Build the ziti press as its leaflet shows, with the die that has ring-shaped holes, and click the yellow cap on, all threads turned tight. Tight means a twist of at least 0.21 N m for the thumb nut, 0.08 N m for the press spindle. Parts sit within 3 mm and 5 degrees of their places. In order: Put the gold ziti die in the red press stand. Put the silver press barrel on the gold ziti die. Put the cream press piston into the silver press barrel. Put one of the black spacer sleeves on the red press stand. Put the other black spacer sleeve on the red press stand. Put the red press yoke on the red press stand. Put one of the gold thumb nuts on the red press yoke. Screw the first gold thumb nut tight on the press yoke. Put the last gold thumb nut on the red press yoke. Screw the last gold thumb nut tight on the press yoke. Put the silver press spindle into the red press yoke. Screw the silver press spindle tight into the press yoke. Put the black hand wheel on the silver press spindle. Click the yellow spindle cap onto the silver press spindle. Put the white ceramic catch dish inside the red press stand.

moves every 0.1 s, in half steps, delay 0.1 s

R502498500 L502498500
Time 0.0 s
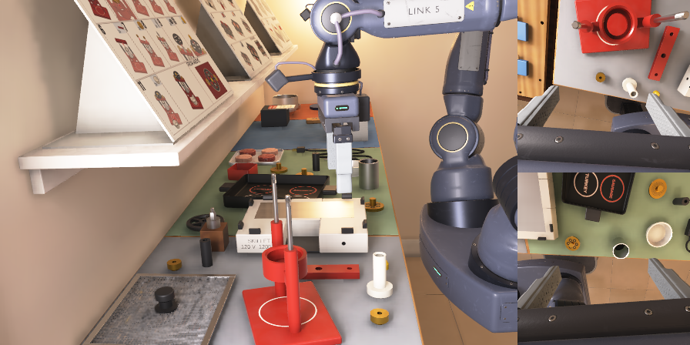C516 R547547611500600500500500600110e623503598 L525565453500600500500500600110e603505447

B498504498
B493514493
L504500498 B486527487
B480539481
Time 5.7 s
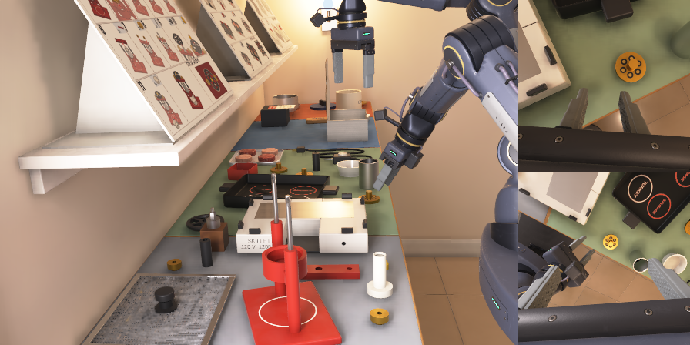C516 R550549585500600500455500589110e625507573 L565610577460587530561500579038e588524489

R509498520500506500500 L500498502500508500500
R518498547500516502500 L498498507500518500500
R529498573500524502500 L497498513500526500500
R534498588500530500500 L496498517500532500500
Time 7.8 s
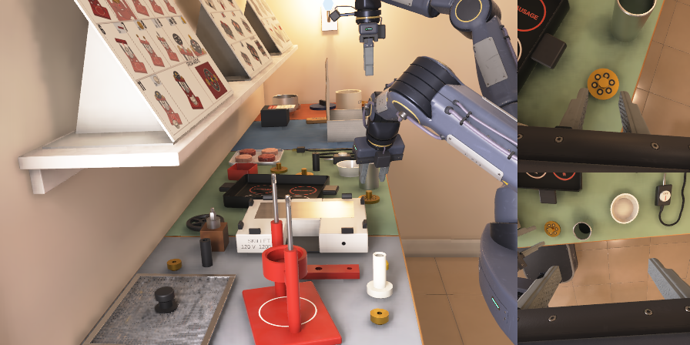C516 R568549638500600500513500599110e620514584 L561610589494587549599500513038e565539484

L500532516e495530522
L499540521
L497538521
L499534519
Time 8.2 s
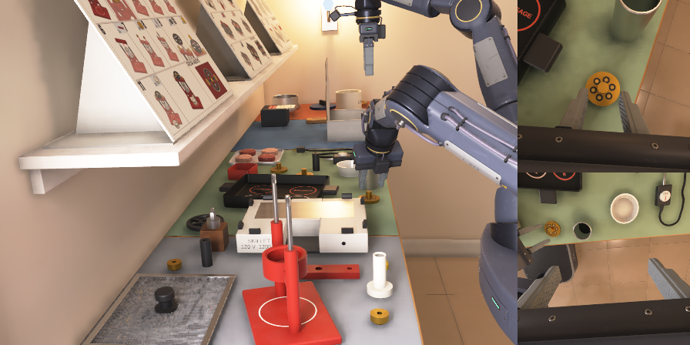C516 R568549638500600500513500599110e620514584 L561617593494587549599500513038e565545489

L499530515
L500514508
hold
L501498498
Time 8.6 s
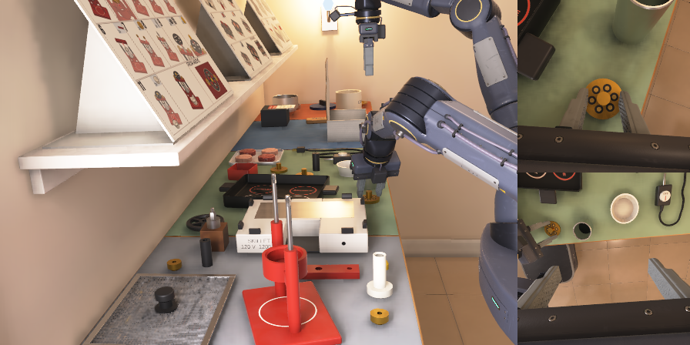C516 R568549638500600500513500599110e620514583 L560622596494587549599500513038e565548491

hold
L501498498500500500471
hold
hold
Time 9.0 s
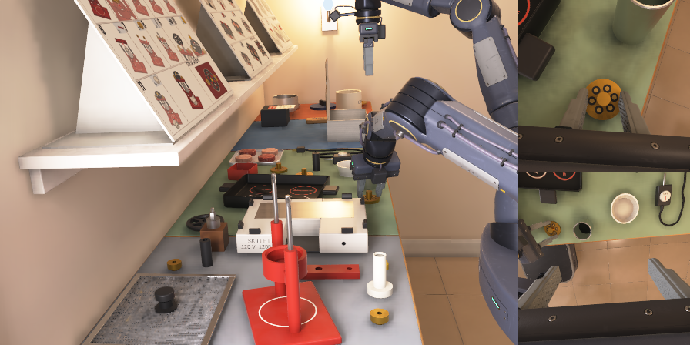C516 R568549638500600500513500599110e620514583 L560622596494587549599500513038e565548491

hold
hold
hold
L501494498
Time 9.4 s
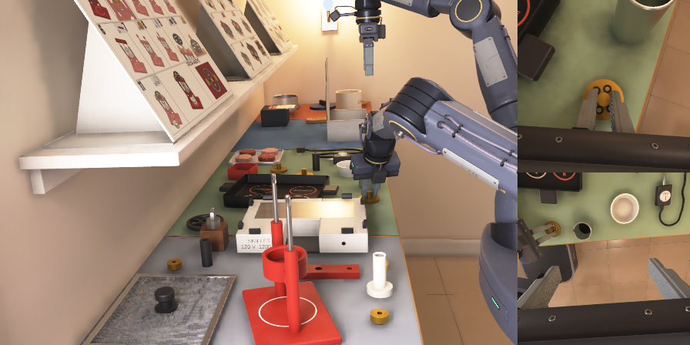C516 R568549638500600500513500599110e620514583 L560622596494587549599500513015e565548491

L498474492500498500494
L494448485502496500500
L485428463502490501500
L472422439500482500500
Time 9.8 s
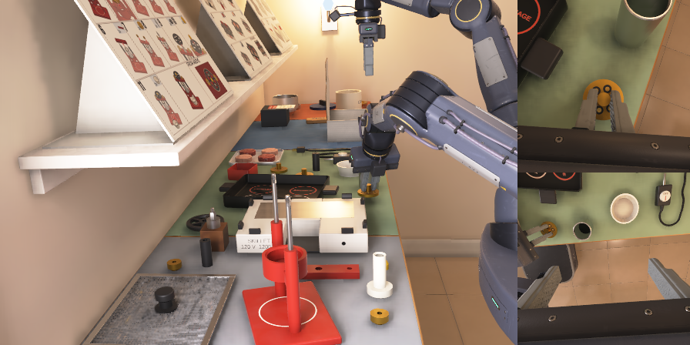C516 R568549638500600500513500599110e620514583 L559613592492586550599500516015e566542487

L464422422500476500500
L462430413500472500500e503438427
L464446404500468500500
L464460398498466500500
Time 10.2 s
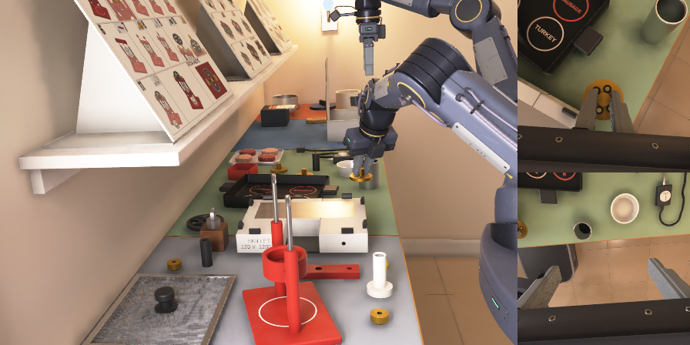C516 R568549638500600500513500599110e620514584 L551599575482586547594500535015e567528471

L465470391498464500500
L467478391500464500500
L466482387500462500500
L465482385500462500500
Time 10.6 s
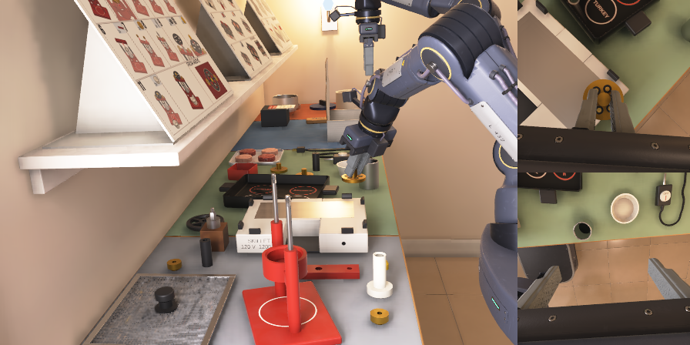C516 R568549638500600500513500599110e620514584 L543594552470586541581500559015e573516455

L466482389500462500500e529468433
L466482389500462500500
L466482387500462500500
L467480385500462500500
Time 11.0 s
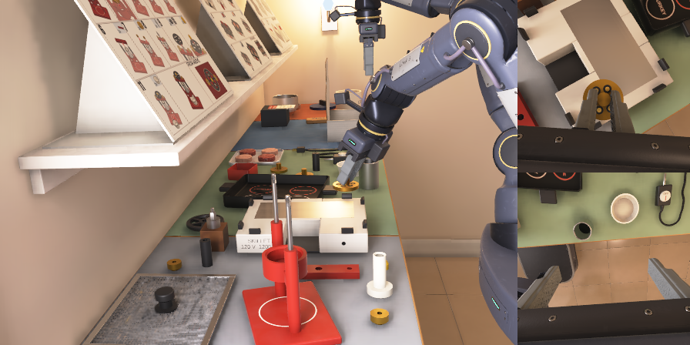C516 R568549638500600500513500599110e620514584 L535591529460586531561500579015e580510441

L468482386498462499500
L468482388498462499500
L468482386500462500500
L470482388500464500500
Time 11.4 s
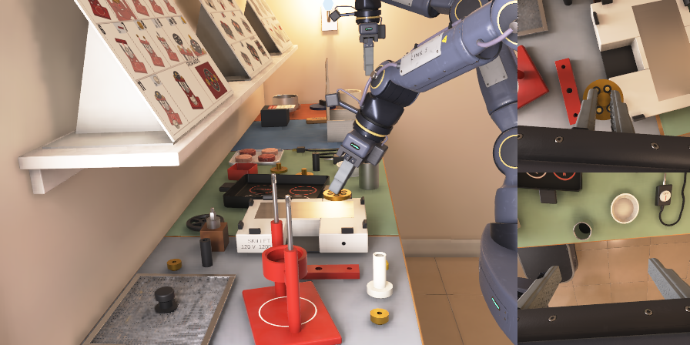C516 R568549638500600500513500599110e620514584 L528587505454587519537500593015e589506429

L470482386500464500500
L468482388500462500500
L468480386500462502500
L468482388498464500500
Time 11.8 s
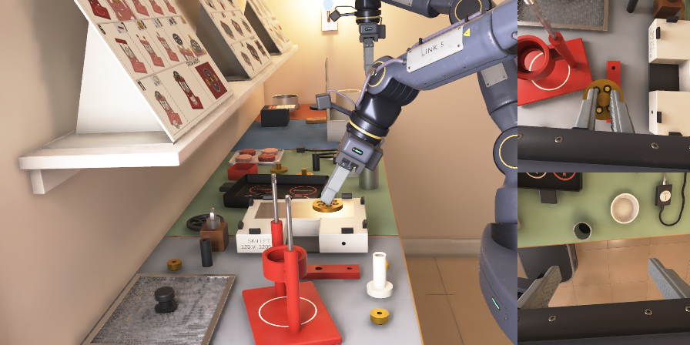C516 R568549638500600500513500599110e620514584 L521584481450587506511499599015e597505421

L457490393498466500500
L443500403500468500500
L431512429500476500500
L425522447500484500500
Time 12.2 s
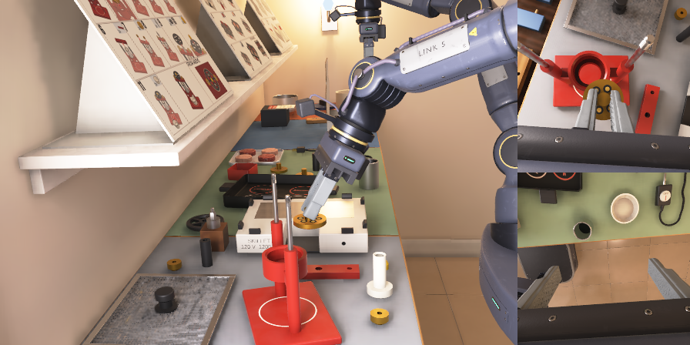C516 R568549638500600500513500599110e620514584 L509584461451587494488500599015e596505419

L447532470
L473534484499498502500
L493520496
L500504500500500502500
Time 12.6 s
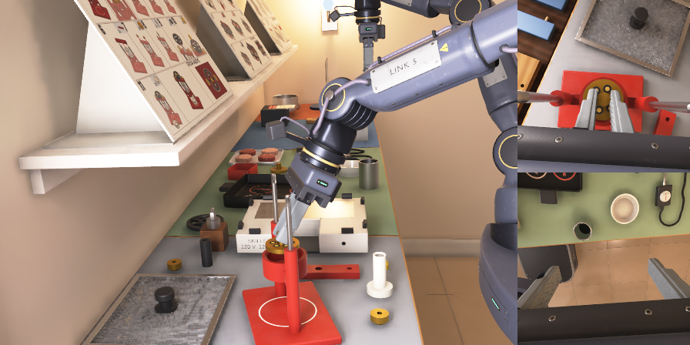C516 R568549638500600500513500599110e620514584 L501590457451587492485500599015e589507421

L502498500
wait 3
L504500499
L506504500
L506506500
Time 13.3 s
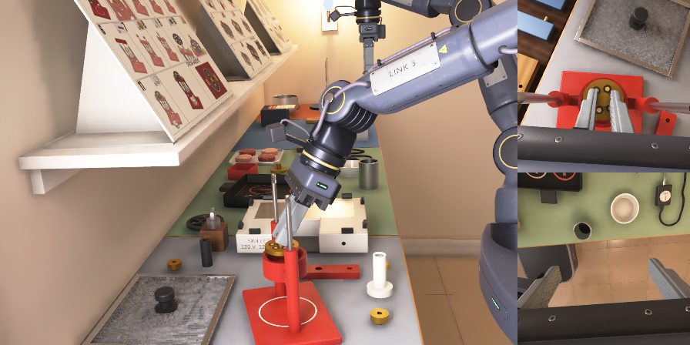C516 R568549638500600500513500599110e620514584 L502591457450586492485500599015e589507421

L506508500
L504508499
L504510499
L503510497
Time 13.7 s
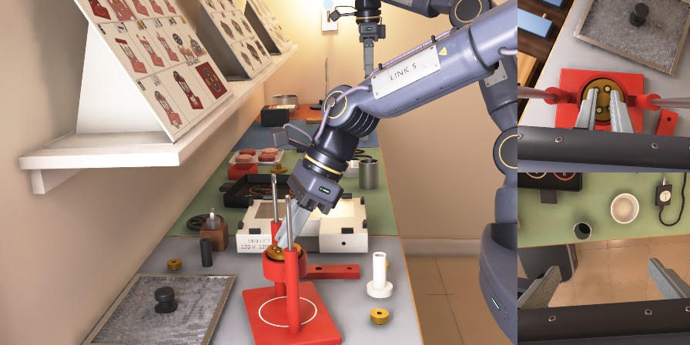C516 R568549638500600500513500599110e620514584 L502593458450586492485500599015e589507422

L501510498
L502510500
L502508500
L502508500
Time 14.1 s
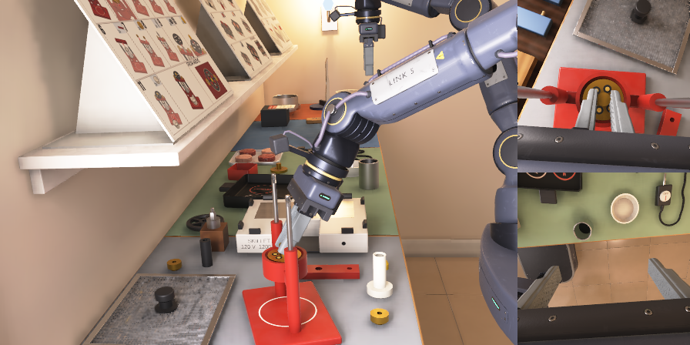C516 R568549638500600500513500599110e620514584 L502596458450586492485500599015e588508422

L501508498
L501510498
L501506498
hold
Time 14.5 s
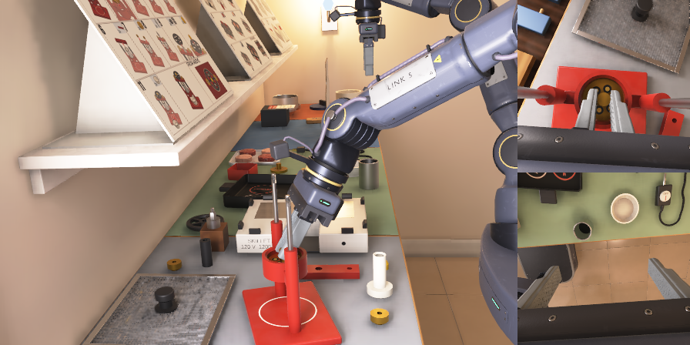C516 R568549638500600500513500599110e620514584 L502598458450586492485500599015e587508423

L504502499
hold
hold
L501498498
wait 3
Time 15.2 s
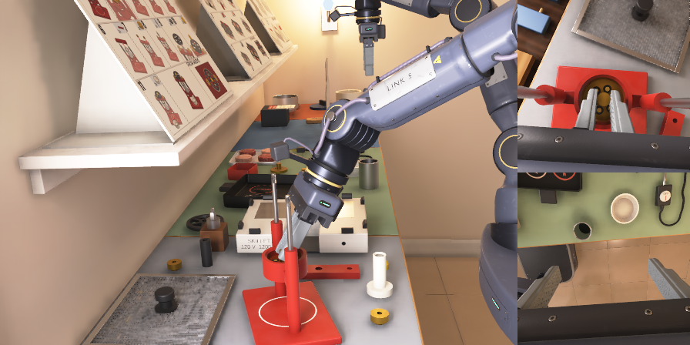C516 R568549638500600500513500599110e620514584 L502598458450586492485500599015e587508423

R501508498501492504466 L501498498500500500510
R501518496500484506500 L501498498500500500508
R498528492500474508500
R496536493500468510500
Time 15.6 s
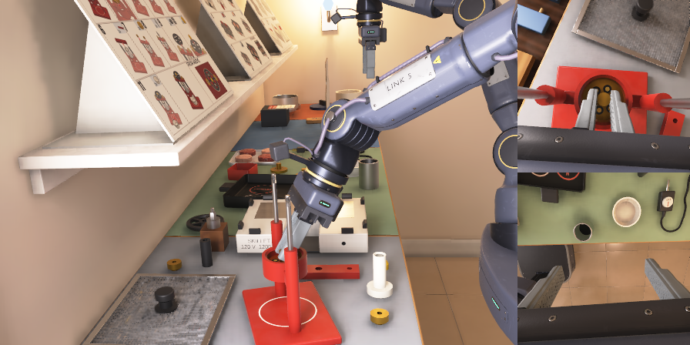C516 R568553637496600500502500600087e623513583 L502598458450587492485500599023e587508423

R498538490499466513500
R498540490499466513500 L502500500
R498538490499464513500
R498540490497464513500 L504496499
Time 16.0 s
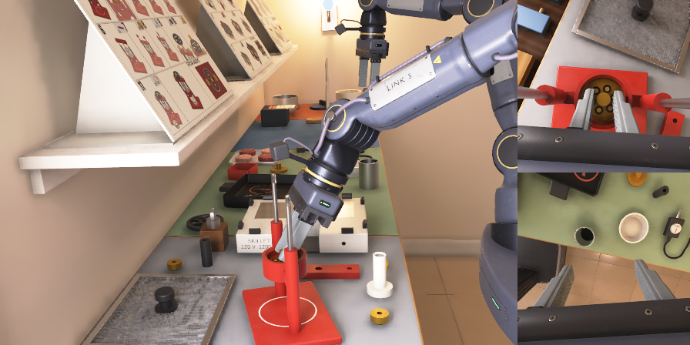C516 R567562636488599497476500597076e627511581 L502598458450586492485500599023e587508423

R498538492497466511500 L510476500
R498538490497466511500 L518450500
R500540490495464512500 L531426501
R499538488495464512500 L542416496
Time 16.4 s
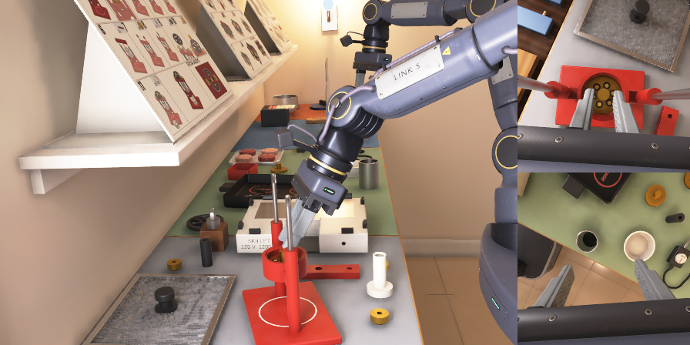C516 R566571634481598490452500588076e629511581 L506589458450586492485500599023e593506420

R499540488494464510500 L547422474501502496500
R499538488494466510500 L544436446502502491500
R499538488492466508500 L540446422501504489500
R501538489492466508500 L541450409501506489500
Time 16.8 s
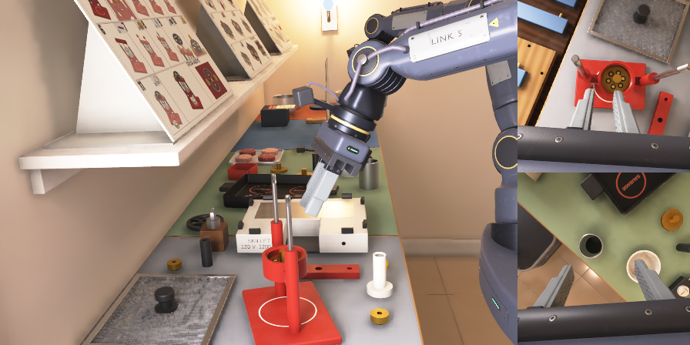C516 R565580632479596480431500572076e628514585 L515574448454589494487500599023e608504413

R500538490492466508500 L538452404501508487500
R501540487492464508500 L535452401502508483500
R501540487489464507500 L529452400501510479500
R501540489489464507500 L524454397500514475500
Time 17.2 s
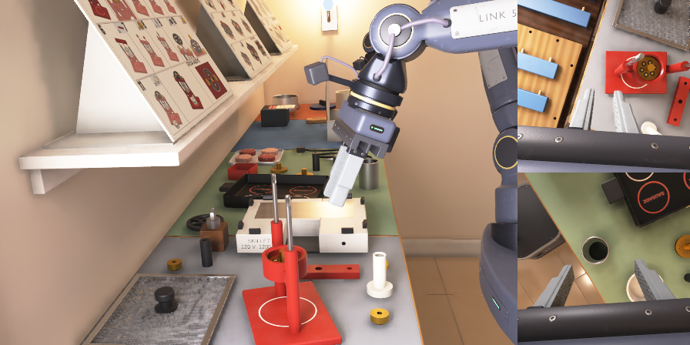C516 R565588630480593468415500552076e626518590 L522564428464593498493500600023e618505409

R501540489489466505500 L519456394501516471500
R501538489489466505500 L515458395500516467500
R503538489489466505500 L511460394498518466500
R503536489491466504500 L510460399496518468500
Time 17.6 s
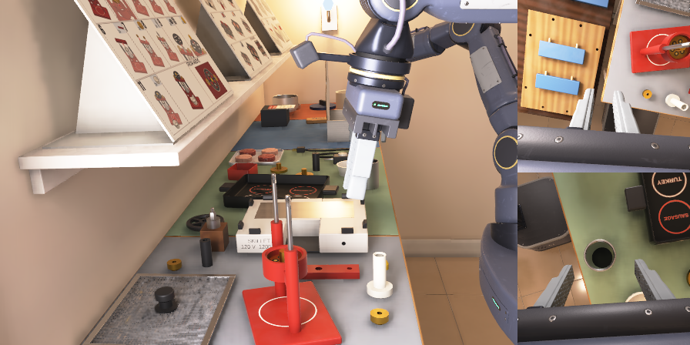C516 R565597628487589456404500529076e623524597 L525555407486599501506499600023e611505410

R504530491492472502500 L510468417498514474500
R502520493494480501500 L508478442498508482500
L505490470498504490500
hold
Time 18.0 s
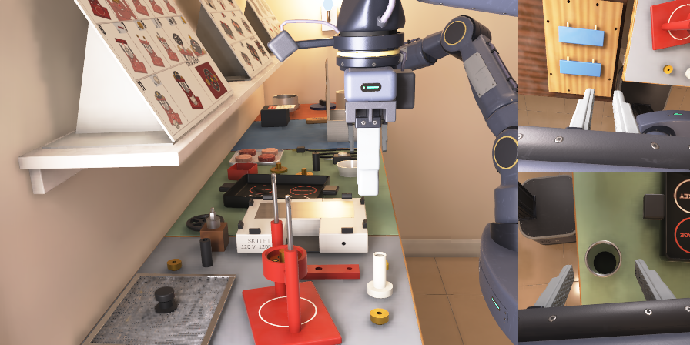C516 R565602627493587450401500514076e621529601 L526550394500600501513499599023e601507410

R504498499
hold
hold
hold
R500498500
